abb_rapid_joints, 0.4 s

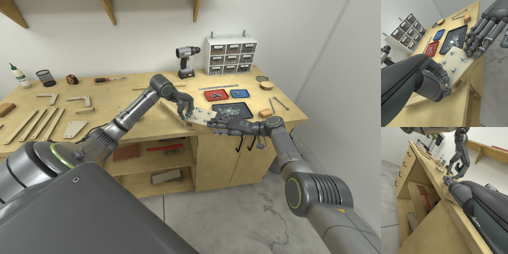R joints 64 -14 22 63 -67 -87, 681 244 910, -3 38 -92, -10 92 39, 27, tips 66 123 89, 30 164 123, 5 173 131, -20 166 123, -47 145 104. L joints 20 45 104 44 -82 11, 641 464 980, 0 0 -100, -99 10 0, 17, tips 18 -38 148, 28 -73 149, 8 -73 150, -12 -49 76, -25 -47 70. Torso joints 812. Camera 122 52 1545, 58 42 -70, 59 -81 0
T_ROB_R: MoveAbsJ [63.7,-14.1,22.5,62.6,-66.8,-87.1], vmax, fine, tool0;
T_ROB_R: g_MoveTo 27.5;
T_ROB_R: Set_thumb [66.3,123.1,89.1];
T_ROB_R: Set_index [30.0,164.2,123.2];
T_ROB_R: Set_middle [5.1,172.6,130.9];
T_ROB_R: Set_ring [-19.8,165.9,122.9];
T_ROB_R: Set_little [-47.1,144.7,103.7];
T_ROB_L: MoveAbsJ [20.0,45.0,104.3,43.7,-82.1,10.5], vmax, fine, tool0;
T_ROB_L: g_MoveTo 17.4;
T_ROB_L: Set_thumb [18.2,-38.2,147.9];
T_ROB_L: Set_index [27.9,-73.5,148.9];
T_ROB_L: Set_middle [7.8,-73.4,149.6];
T_ROB_L: Set_ring [-11.8,-48.5,76.4];
T_ROB_L: Set_little [-25.4,-47.3,70.3];
Set_torso [812.2];

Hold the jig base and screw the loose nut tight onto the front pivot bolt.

T_ROB_R: MoveAbsJ [64.5,-14.3,21.2,61.6,-66.4,-86.6], vmax, fine, tool0;
T_ROB_R: g_MoveTo 12.1;
T_ROB_R: Set_thumb [66.4,123.1,89.1];
T_ROB_R: Set_index [30.3,165.0,122.3];
T_ROB_R: Set_middle [6.4,161.4,138.9];
T_ROB_R: Set_ring [-19.5,165.6,122.9];
T_ROB_R: Set_little [-47.2,145.0,103.9];
T_ROB_L: MoveAbsJ [24.6,31.2,108.4,5.6,-106.2,46.2], vmax, fine, tool0;
T_ROB_L: Set_thumb [18.4,-38.7,147.5];
T_ROB_L: Set_index [27.9,-73.4,148.9];
T_ROB_L: Set_middle [7.7,-72.8,149.5];
T_ROB_L: Set_ring [-11.8,-47.5,79.0];
T_ROB_L: Set_little [-25.5,-46.2,71.1];
